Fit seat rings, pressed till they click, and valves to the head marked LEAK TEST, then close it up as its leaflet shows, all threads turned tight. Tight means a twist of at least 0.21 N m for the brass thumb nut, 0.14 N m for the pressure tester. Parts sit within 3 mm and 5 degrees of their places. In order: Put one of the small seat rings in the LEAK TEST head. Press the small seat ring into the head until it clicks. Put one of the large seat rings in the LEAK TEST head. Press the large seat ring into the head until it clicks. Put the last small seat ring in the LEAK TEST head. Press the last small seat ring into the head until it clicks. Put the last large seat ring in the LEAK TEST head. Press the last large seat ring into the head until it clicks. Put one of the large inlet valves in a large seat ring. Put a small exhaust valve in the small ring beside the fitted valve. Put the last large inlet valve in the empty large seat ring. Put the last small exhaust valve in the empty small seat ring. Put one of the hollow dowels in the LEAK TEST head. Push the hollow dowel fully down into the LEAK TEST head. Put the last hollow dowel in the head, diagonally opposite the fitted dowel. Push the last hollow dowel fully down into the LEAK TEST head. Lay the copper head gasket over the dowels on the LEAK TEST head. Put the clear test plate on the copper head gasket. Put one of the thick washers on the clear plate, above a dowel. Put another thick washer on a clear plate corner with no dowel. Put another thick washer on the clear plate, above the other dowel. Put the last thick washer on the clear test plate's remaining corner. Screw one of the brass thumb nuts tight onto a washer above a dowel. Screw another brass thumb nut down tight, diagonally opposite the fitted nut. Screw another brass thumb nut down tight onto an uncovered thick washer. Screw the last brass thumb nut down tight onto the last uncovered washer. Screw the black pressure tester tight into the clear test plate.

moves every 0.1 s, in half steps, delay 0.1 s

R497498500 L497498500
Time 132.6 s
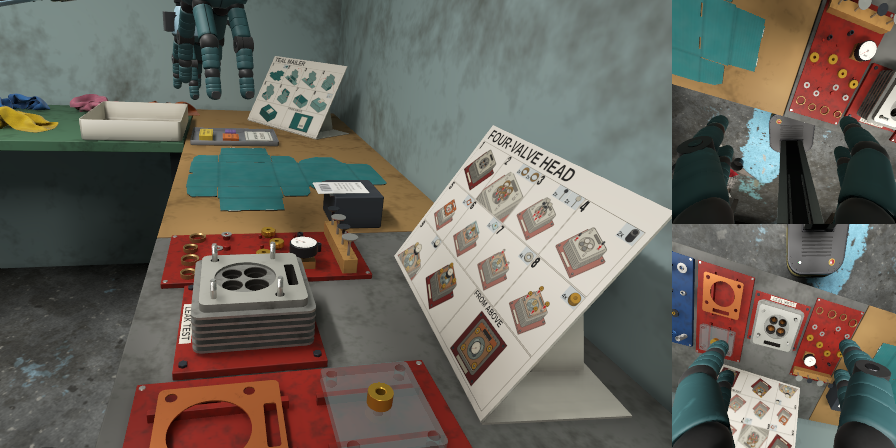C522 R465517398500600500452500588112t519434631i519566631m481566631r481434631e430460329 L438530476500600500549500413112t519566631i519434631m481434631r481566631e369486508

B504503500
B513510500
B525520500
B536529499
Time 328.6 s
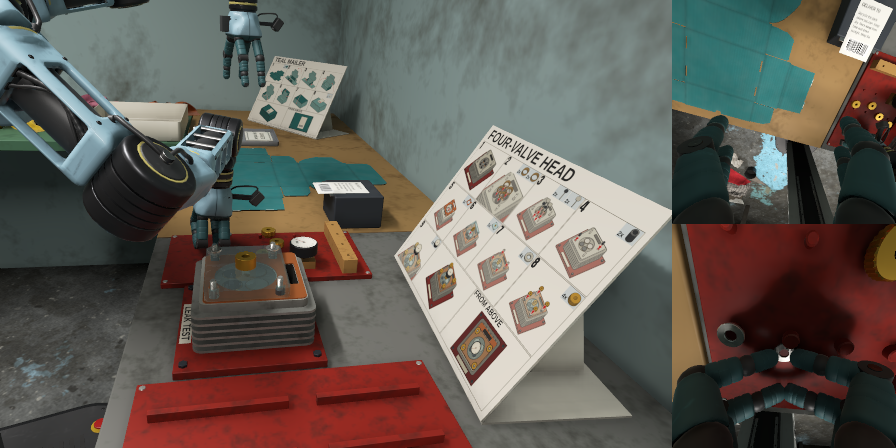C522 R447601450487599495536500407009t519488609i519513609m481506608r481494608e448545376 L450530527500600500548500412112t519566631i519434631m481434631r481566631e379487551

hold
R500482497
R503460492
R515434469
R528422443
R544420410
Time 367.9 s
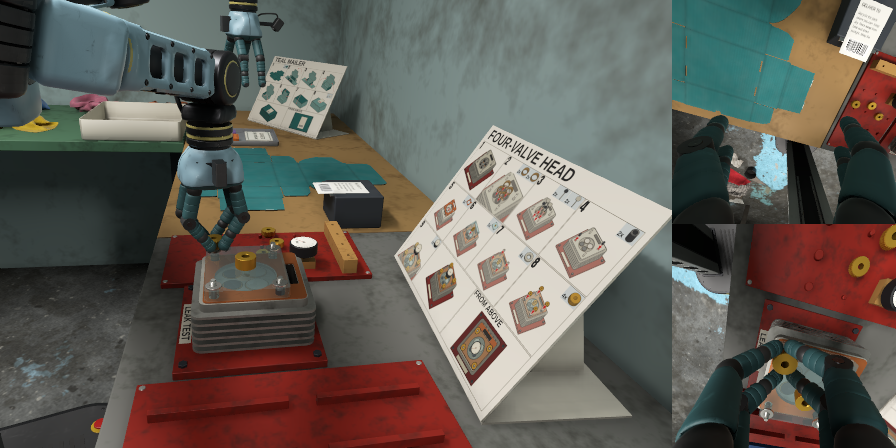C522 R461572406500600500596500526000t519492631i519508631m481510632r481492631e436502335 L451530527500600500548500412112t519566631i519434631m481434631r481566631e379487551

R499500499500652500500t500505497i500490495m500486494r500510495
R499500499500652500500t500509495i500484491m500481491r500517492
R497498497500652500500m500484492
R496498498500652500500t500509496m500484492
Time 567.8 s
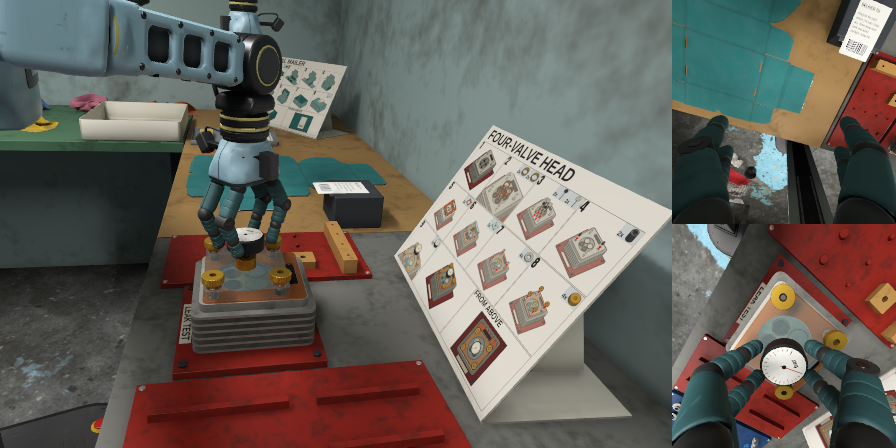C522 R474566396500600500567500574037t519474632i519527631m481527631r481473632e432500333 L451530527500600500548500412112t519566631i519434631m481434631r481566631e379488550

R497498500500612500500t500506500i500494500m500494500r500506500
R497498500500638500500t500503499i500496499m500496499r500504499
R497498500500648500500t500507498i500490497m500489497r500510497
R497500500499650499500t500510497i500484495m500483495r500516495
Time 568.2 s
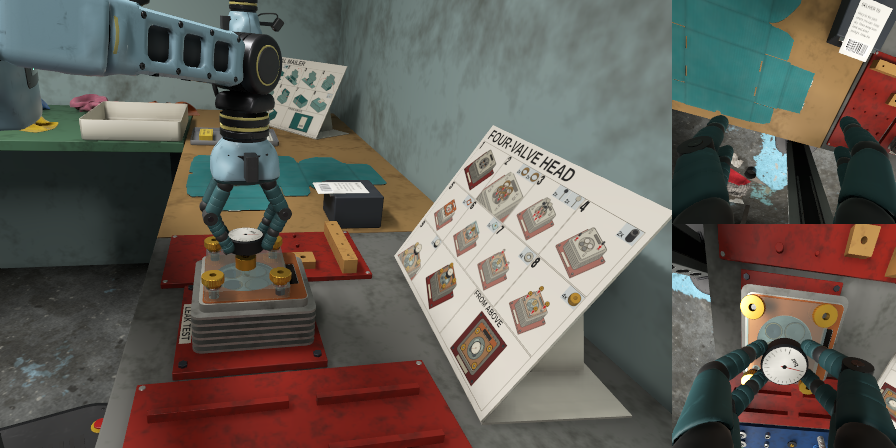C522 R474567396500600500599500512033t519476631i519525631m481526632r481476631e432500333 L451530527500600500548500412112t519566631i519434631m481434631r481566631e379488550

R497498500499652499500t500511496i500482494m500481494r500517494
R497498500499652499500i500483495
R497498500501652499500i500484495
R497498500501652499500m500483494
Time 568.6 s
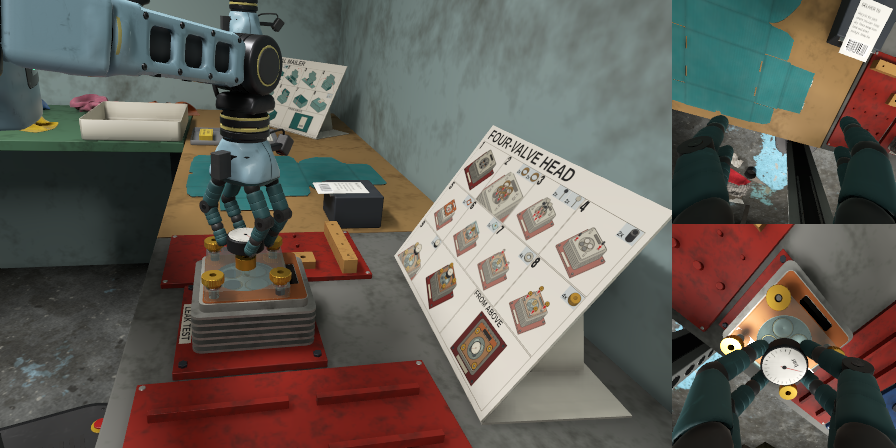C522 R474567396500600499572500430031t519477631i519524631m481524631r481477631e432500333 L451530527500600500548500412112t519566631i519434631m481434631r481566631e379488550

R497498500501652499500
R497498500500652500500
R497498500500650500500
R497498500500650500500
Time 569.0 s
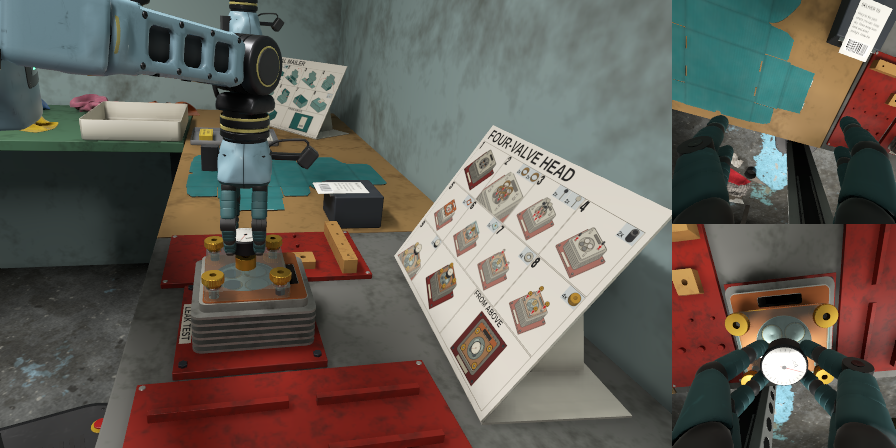C522 R474567396500600500490500400031t519477631i519524631m481524631r481477631e432499333 L451530527500600500548500412112t519566631i519434631m481434631r481566631e379488550

R497498500499652499500
R496498501499652499500
R496498501500652500500
R496498501501650499500
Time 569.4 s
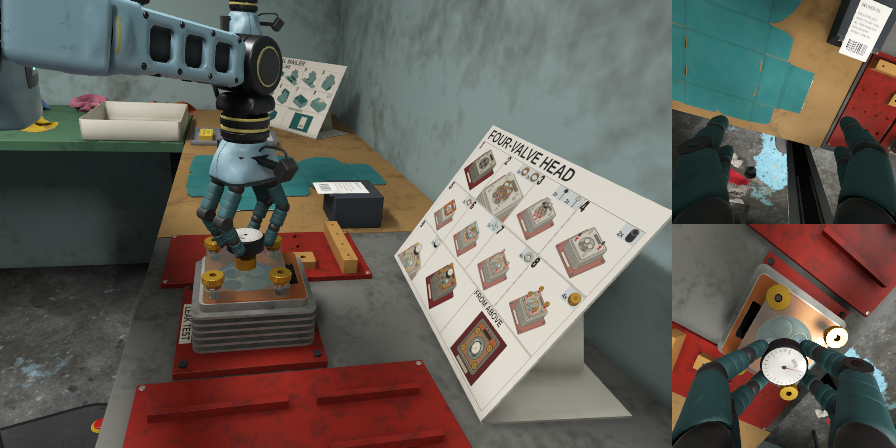C522 R474567396500600500416500445031t519477630i519524631m481524631r481477631e432499333 L451530527500600500548500412112t519566631i519434631m481434631r481566631e379488550

R497496500501652499500
R496496501500652500500
R496498501500652500500
R496498501500650500500
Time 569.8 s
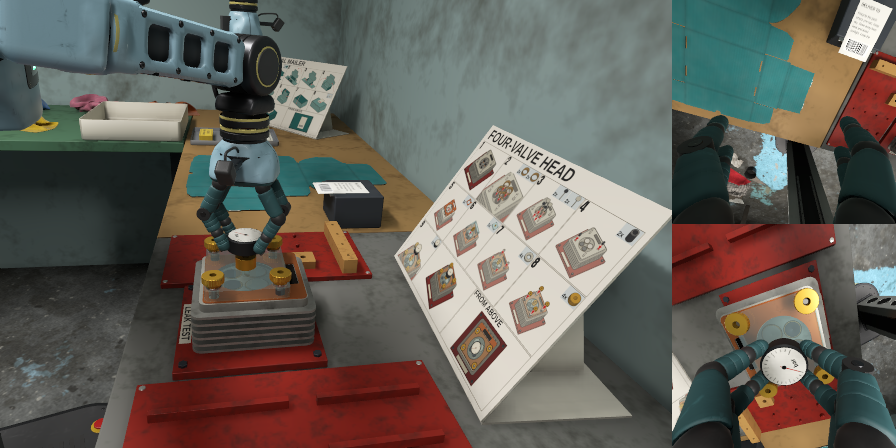C522 R474567396500600500405500531031t519477630i519524631m481524631r481477631e432499333 L451530527500600500548500412112t519566631i519434631m481434631r481566631e379488550

R496498501500650500500
R496496501500652500500e504510502
R497496500500652500500
R497496500500652500500
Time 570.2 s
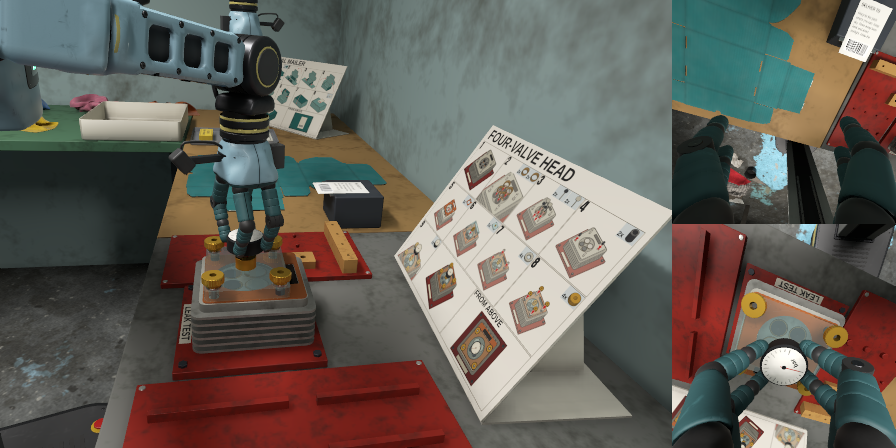C522 R474567396500600500464500593031t519477630i519524631m481524631r481477631e432500333 L451530527500600500548500412112t519566631i519434631m481434631r481566631e379488550

R496496501500642500500
R496496501500602500500
R496496501500554500500
hold
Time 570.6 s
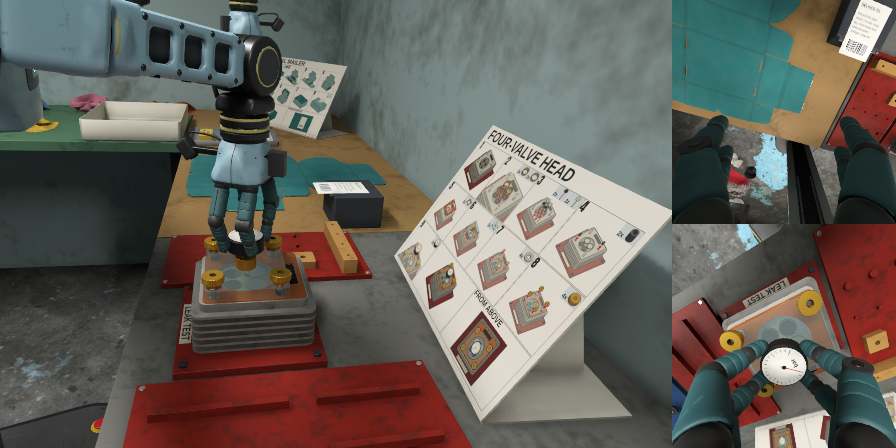C522 R474567396500600500529500596031t519477630i519524631m481524631r481477631e432500333 L451530527500600500548500412112t519566631i519434631m481434631r481566631e379488550

Rt499507499i501490497m501489497r501511497
hold
R497496500500498500500t499505499i500492498m500491498r500508498
R497498500500486500500t500502499i500497499m500497499r500503499
R497498500500468500500t500499500i500501500m500501500r500499500
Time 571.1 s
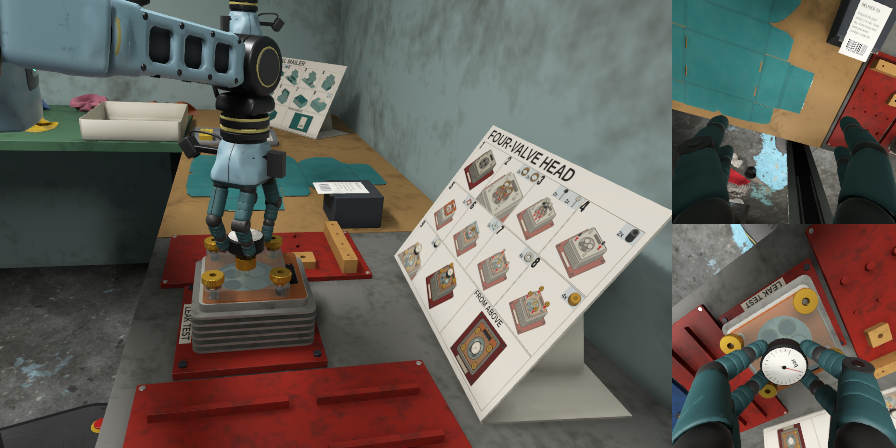C522 R474567396500600500529500596032t519476631i519524631m481525631r481476631e432500333 L451530527500600500548500412112t519566631i519434631m481434631r481566631e379488550

R496498501500426500500t500497500i500503500m500503500r500497500
R496498501500388500500t500496500i500504500m500504500r500496500
R497498500500362500500
R497498500500352500500r500498500
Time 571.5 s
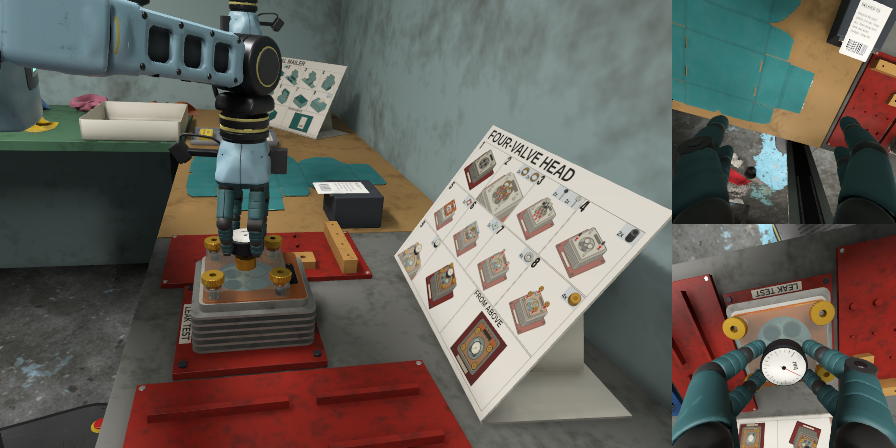C522 R474567396500600500474500597039t519472631i519528631m481528631r481472631e432500333 L451530527500600500548500412112t519566631i519434631m481434631r481566631e379488550

R497498500500350500500t500499500r500498500
R497498500500348500500t500499500i500501500m500501500
R499498501500348500500t500499500i500501500
R499498501499348499500t500499500
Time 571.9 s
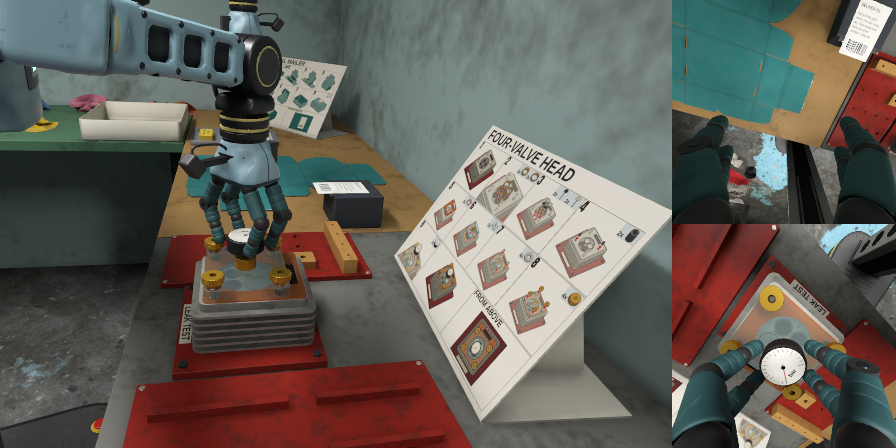C522 R474567396500600500409500541042t519471631i519529631m481529631r481471631e432499333 L451530527500600500548500412112t519566631i519434631m481434631r481566631e379488550

R497498500499348499500
R497498500500348500500
R497498500500348500500
R497498500500350500500
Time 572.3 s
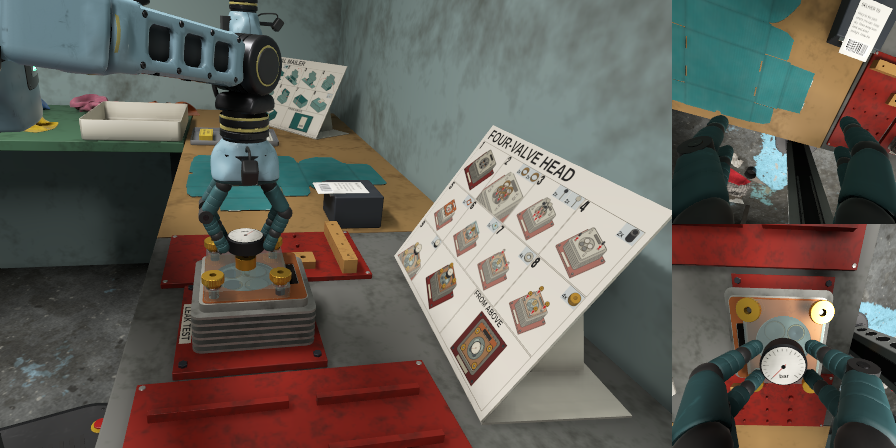C522 R474567396500600500411500454042t519471631i519529631m481530631r481470631e432499333 L451530527500600500548500412112t519566631i519434631m481434631r481566631e379488550

R497500500500350500500
R497498500500348500500
R497498500500348500500
R497498500500348500500
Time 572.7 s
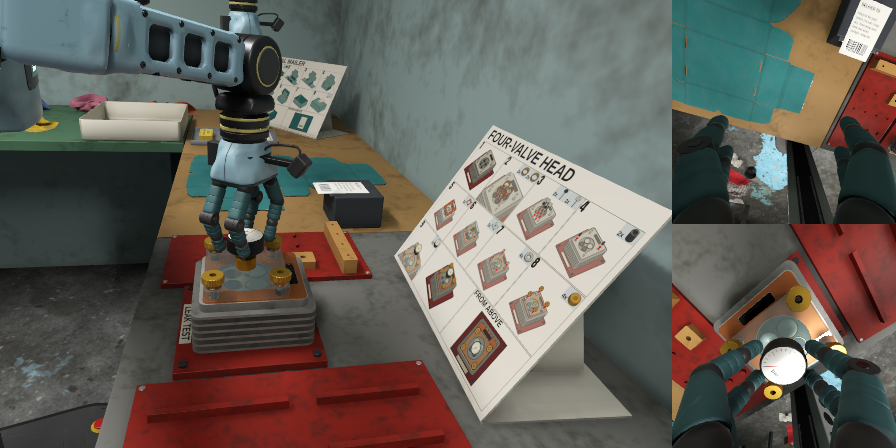C522 R474567396500600500480500402043t519471631i519529631m481530631r481470631e432499333 L451530527500600500548500412112t519566631i519434631m481434631r481566631e379488550

R497498500500350500500e501510499 Le503500500
R497498500500348500500
R499498501500348500500
R497500503500348500500
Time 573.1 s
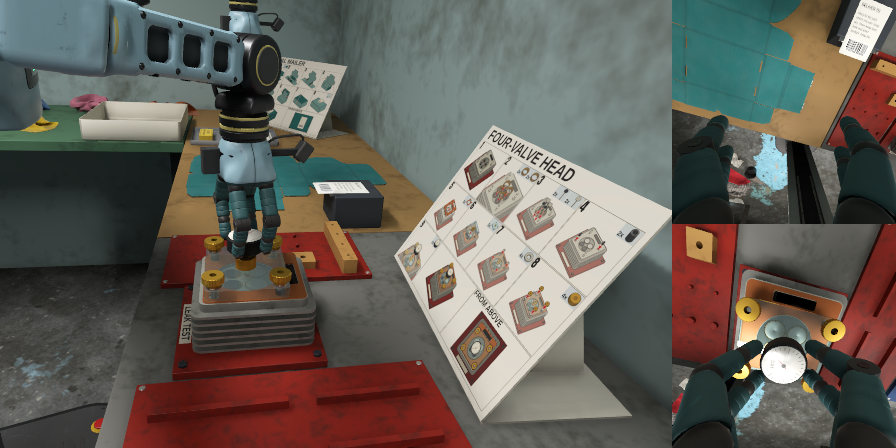C522 R474567396500600500564500423043t519471631i519529631m481530631r481470631e432500333 L451530527500600500548500412112t519566631i519434631m481434631r481566631e379488550

R497500503500348500500
R497498500500348500500
R497498500500348500500
R497498500500350500500
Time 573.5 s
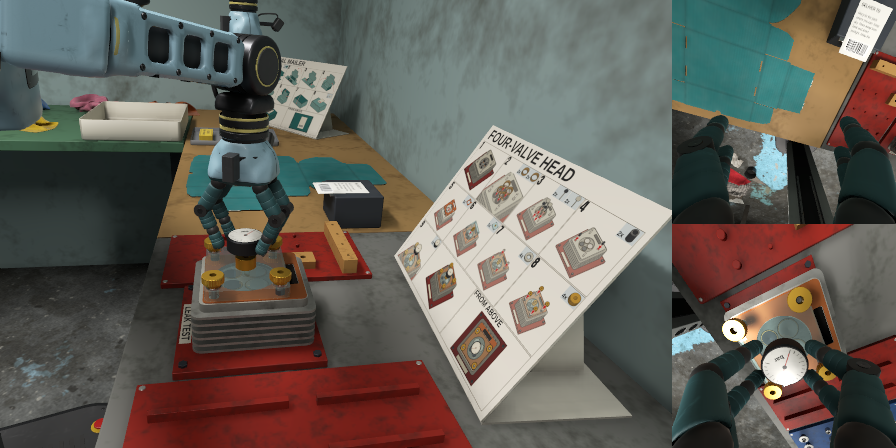C522 R474567396500600500600500502043t519471631i519529631m481530631r481470631e432500333 L451530527500600500548500412112t519566631i519434631m481434631r481566631e379488550

R497498500500350500500
R497498500500358500500
R497498500500398500500
R499498501500446500500
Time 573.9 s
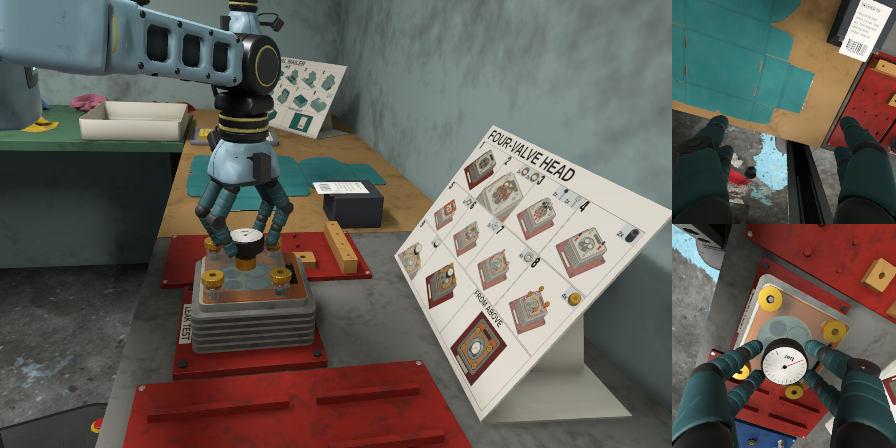C522 R474567396500600500567500574043t519471631i519529631m481530631r481470631e432499333 L451530527500600500548500412112t519566631i519434631m481434631r481566631e379488550

hold
hold
R497500500
R497500500499502499500t500505500i500495500m500495500r500505500
R497500500499514499500
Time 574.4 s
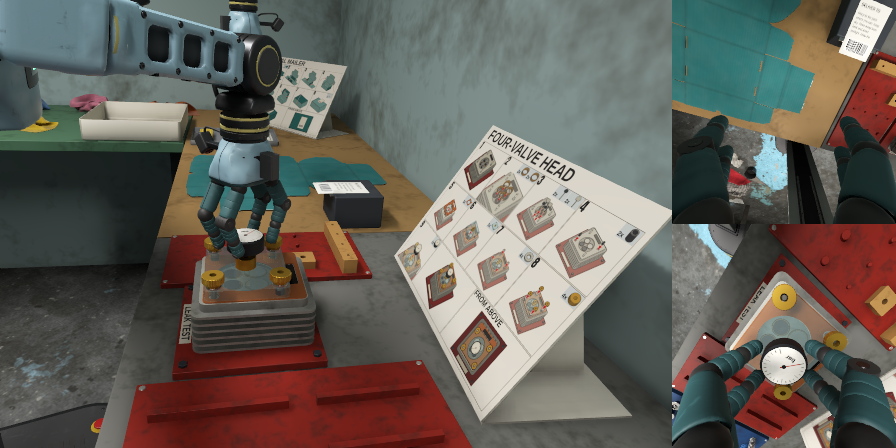C522 R474567396500600500561500579041t519471631i519529631m481529631r481471631e432499333 L451530527500600500548500412112t519566631i519434631m481434631r481566631e379488550

R497498500500532500500m500495500r500505500
R497498500500572500500t500505500i500495500m500495500r500505500
R497498500500612500500t500502499i500497499m500496499r500503499
R497498500500640500500t500506499i500490498m500490498r500509498
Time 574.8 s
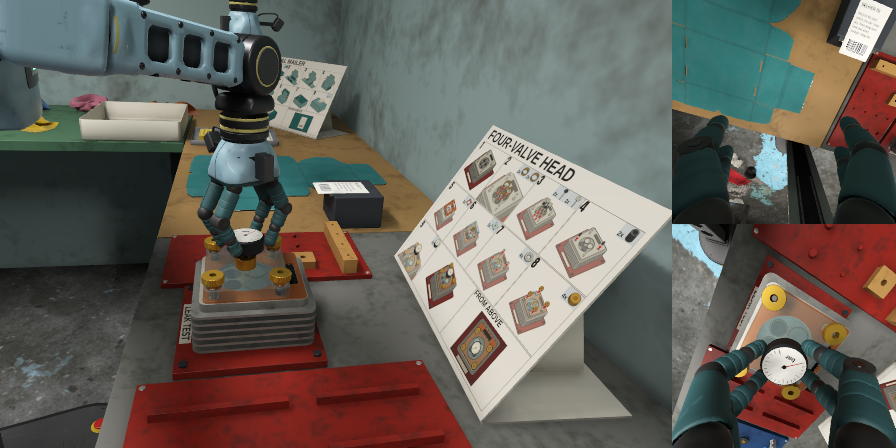C522 R474567396500600500585500553034t519476631i519526631m481526631r481475631e432500333 L451530527500600500548500412112t519566631i519434631m481434631r481566631e379488550

R497498500500648500500t500509497i500484495m500484495r500515495
R497498500501650499500t500510497i500483495m500483495r500516495
R497498500501652499500r500516495
R496498501500652500500m500485495
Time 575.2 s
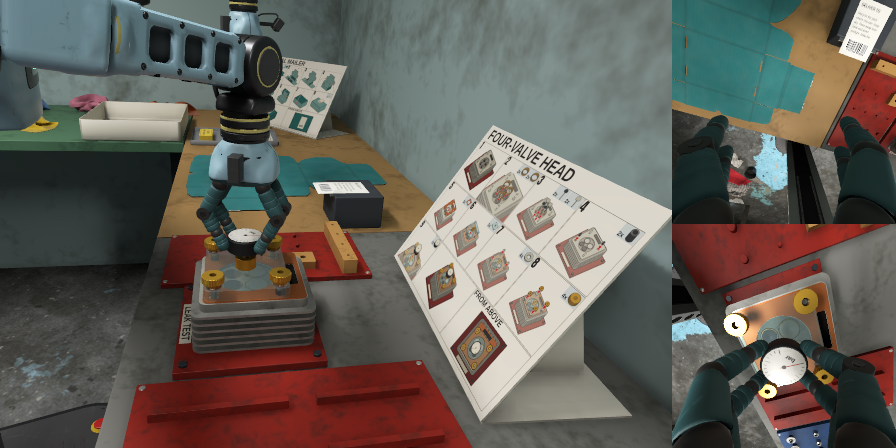C522 R474567396500600500595500469031t519477630i519524631m481524631r481476631e432499333 L451530527500600500548500412112t519566631i519434631m481434631r481566631e379488550

R496498501500652500500
R496498501500652500500
R497498500499652499500
R497498500500652500500
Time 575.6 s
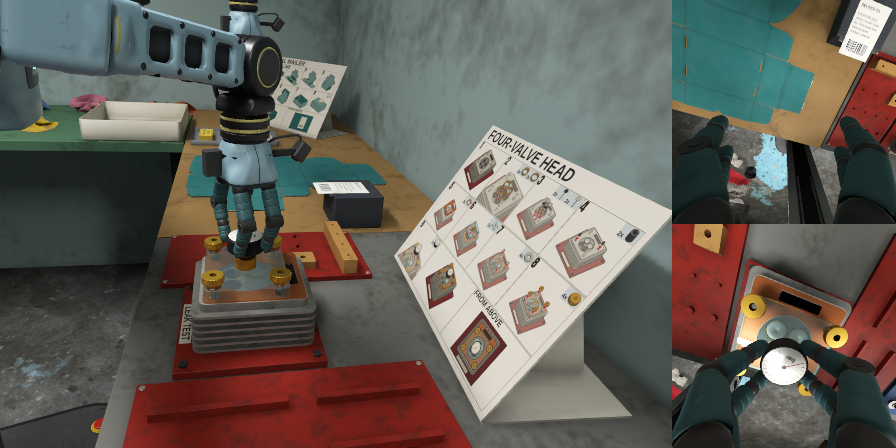C522 R474567396500600500535500406031t519477630i519524631m481524631r481476631e432499333 L451530527500600500548500412112t519566631i519434631m481434631r481566631e379488550

R497498500500652500500
R497498500501652499500
R496498501499652499500
R496498501499652499500
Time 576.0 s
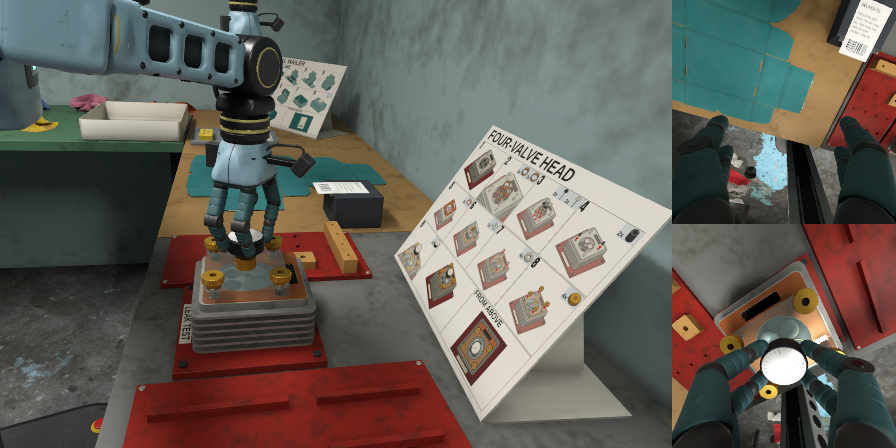C522 R474567396500600500448500414031t519477630i519524631m481524631r481476631e432499333 L451530527500600500548500412112t519566631i519434631m481434631r481566631e379488550

R497498500500652500500e504510502
R497498500500650500500
R497498500500650500500
R497498500500652500500
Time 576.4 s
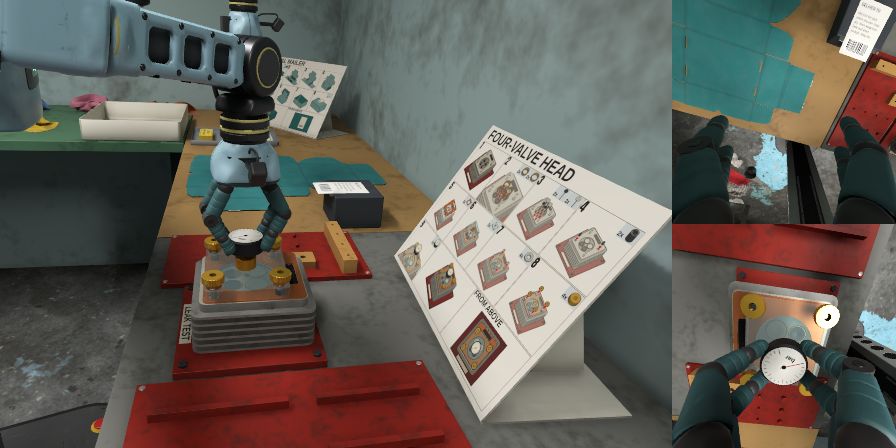C522 R474567396500600500401500486031t519477630i519524631m481524631r481476631e432500333 L451530527500600500548500412112t519566631i519434631m481434631r481566631e379488550

R497498500500652500500
R497498500500652500500
R497498500500652500500
R496498501500652500500
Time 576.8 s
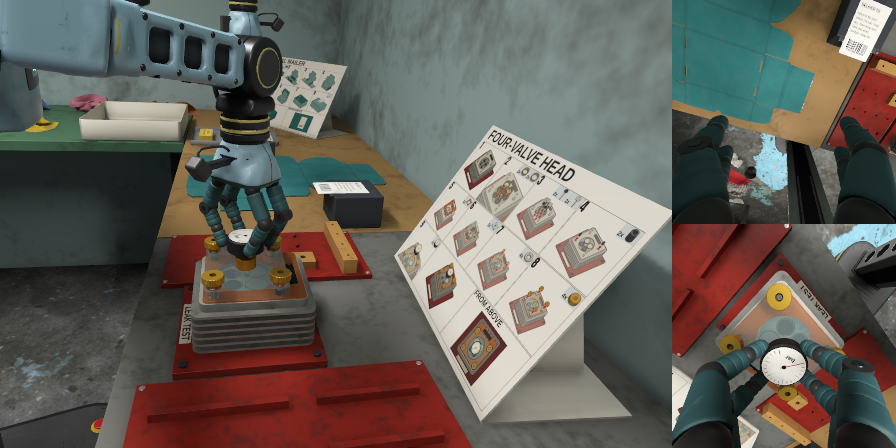C522 R474567396500600500427500569031t519477630i519524631m481524631r481476631e432500333 L451530527500600500548500412112t519566631i519434631m481434631r481566631e379488550

R496498501500652500500
R497498500500652500500
R497498500500644500500
R496496501500602500500
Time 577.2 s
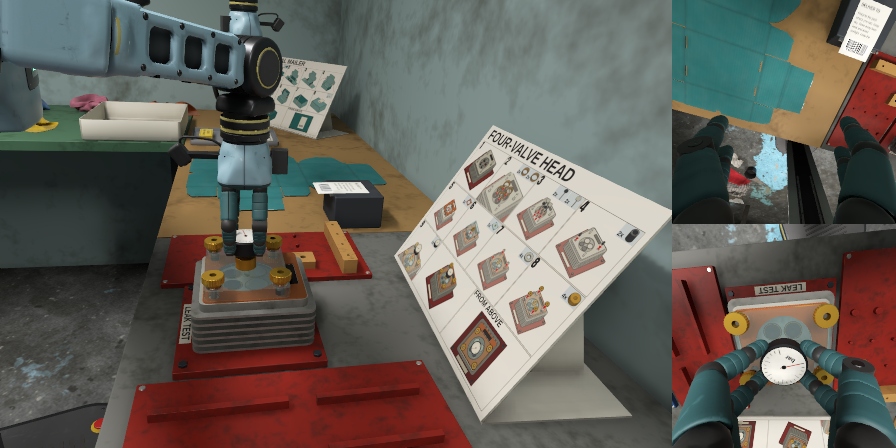C522 R474567396500600500508500600031t519477630i519524631m481524631r481476631e432500333 L451530527500600500548500412112t519566631i519434631m481434631r481566631e379488550

R496496501500554500500
hold
Rt499507498i501487496m501488496r501513496
hold
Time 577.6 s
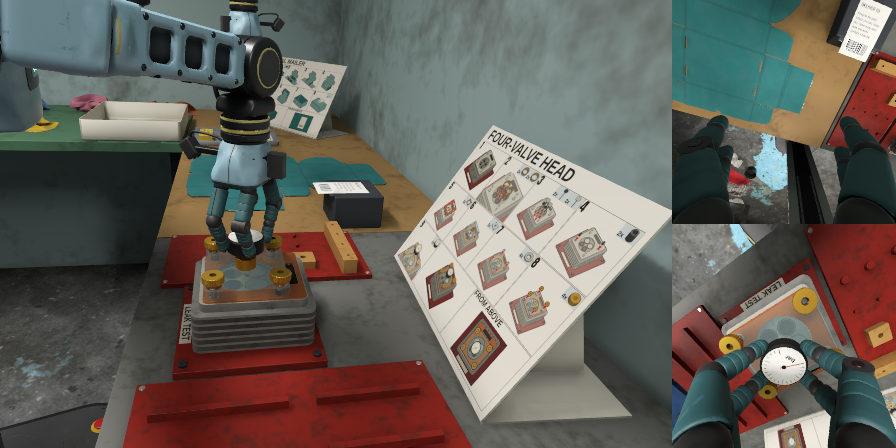C522 R474567396500600500531500595031t519477630i519524631m481524631r481476631e432500333 L451530527500600500548500412112t519566631i519434631m481434631r481566631e379488550

R496498501499498499500t499505499i500490498m500491498r500510498
R497498500499486499500t500502499i500497499m500497499r500503499
R497498500500468500500t500499500i500501500m500501500r500499500
R497498500500432500500t500497500i500503500m500503500r500497500
R497498500500400500500t500496500i500504500m500504500r500496500
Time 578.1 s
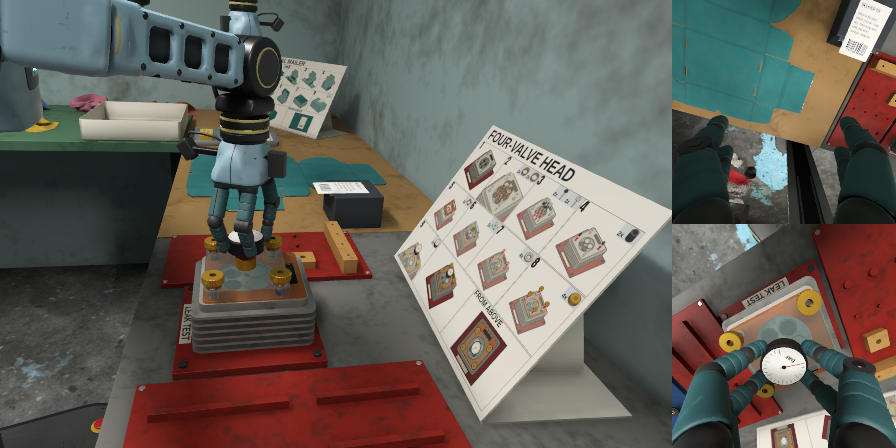C522 R474567396500600500515500599035t519475630i519526631m481526631r481474631e432499333 L451530527500600500548500412112t519566631i519434631m481434631r481566631e379488550

R497498500500376500500
R497498500500368500500
R497498500500366500500t500498500m500502500
R497498500500368500500i500501500r500499500
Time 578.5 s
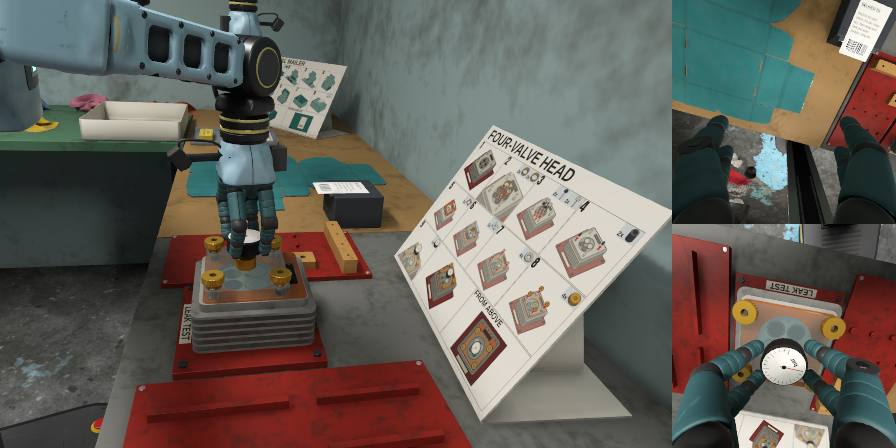C522 R474567396500600500444500583041t519472630i519529631m481529631r481471631e432499333 L451530527500600500548500412112t519566631i519434631m481434631r481566631e379488550

R497498500499368499500
R497498500499368499500
R496498501499366499500i500501500
R496498501500366500500
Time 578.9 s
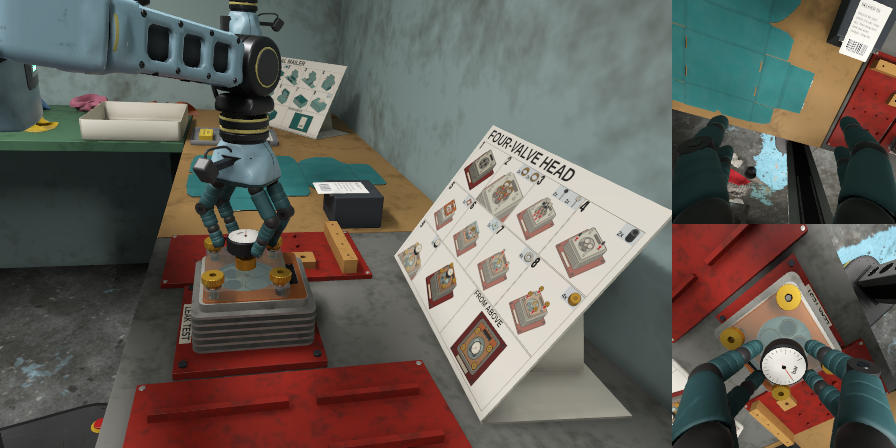C522 R474567396500600500402500519042t519471630i519529631m481529631r481471631e432499333 L451530527500600500548500412112t519566631i519434631m481434631r481566631e379488550

R497498500500366500500
R497498500500366500500
R499498501500366500500
R499498501500366500500
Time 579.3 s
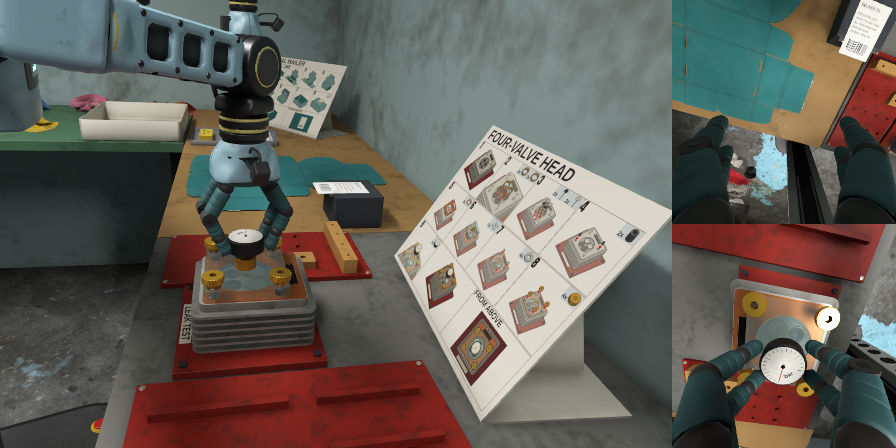C522 R474567396500600500418500443043t519471630i519530631m481529631r481471631e432499333 L451530527500600500548500412112t519566631i519434631m481434631r481566631e379488550

R499500501500366500500
R497500500499374499500
R497500500499410499500
hold
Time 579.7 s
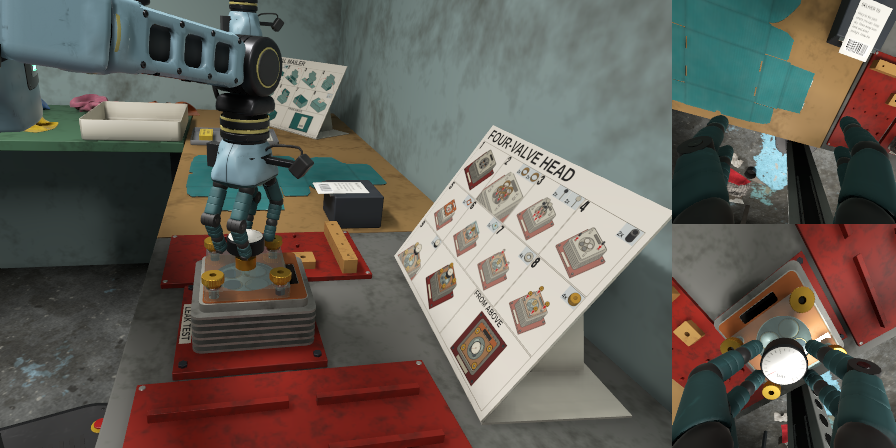C522 R474567396500600500476500403043t519471630i519530631m481529631r481471631e432499333 L451530527500600500548500412112t519566631i519434631m481434631r481566631e379488550

R497498500
hold
hold
R497498500500514500500t500504500i500495500m500496500r500505500
R497498500500532500500
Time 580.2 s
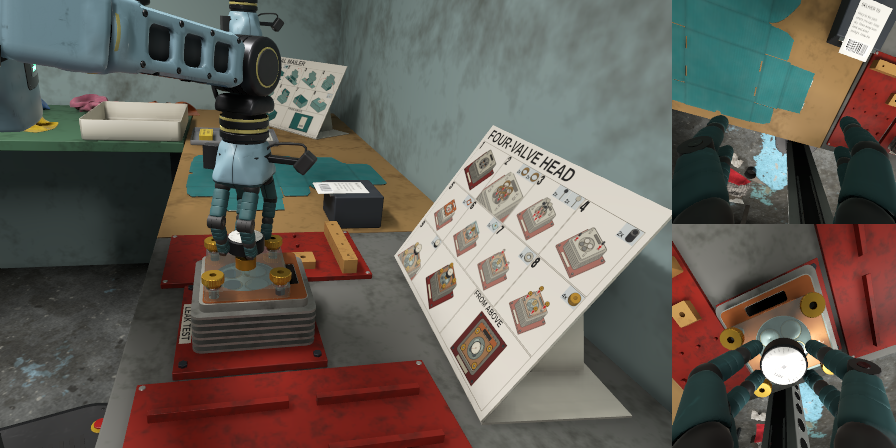C522 R474567396500600500482500402043t519471630i519530631m481529631r481471631e432499333 L451530527500600500548500412112t519566631i519434631m481434631r481566631e379488550

R497498500500570500500m500496500
R497498500500604500500t500504500i500495500m500496500r500505500
R497498500500628500500t500499500i500499500m500496500r500499500
R497498500501638499500m500500501r500501500
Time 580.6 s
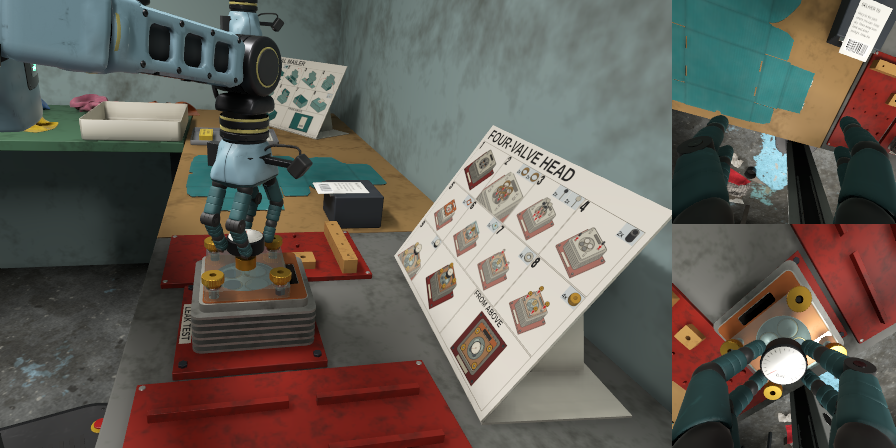C522 R474567396500600500443500418035t519474631i519525631m481526631r481475631e432499333 L451530527500600500548500412112t519566631i519434631m481434631r481566631e379488550

R497498500501640499500t499502500i500495499m500495499r500506499
R497500500500640500500t499507499i500490497m500490497r500511497
R497500500500640500500t500509498i500486496m500486496r500515496
R497500500500640500500
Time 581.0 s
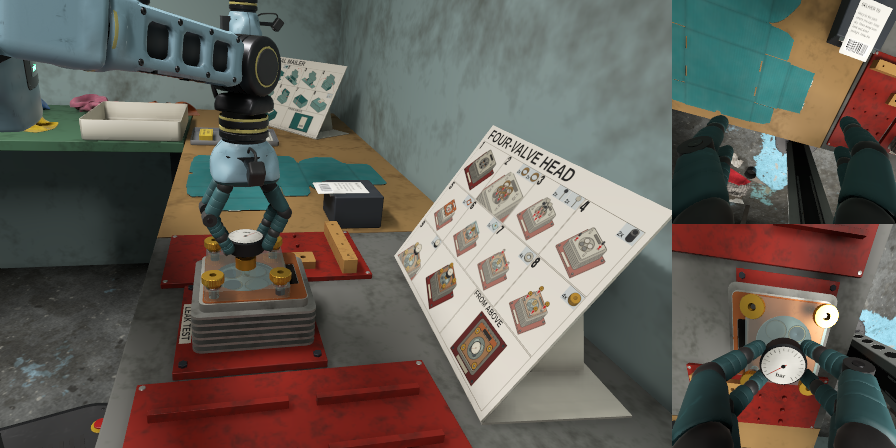C522 R474567396500600500401500486033t518475631i519524631m481524631r481475631e432498333 L451530527500600500548500412112t519566631i519434631m481434631r481566631e379488550

R497498500500640500500
R497498500500640500500e503512497
R497498500500640500500
R497498500500640500500
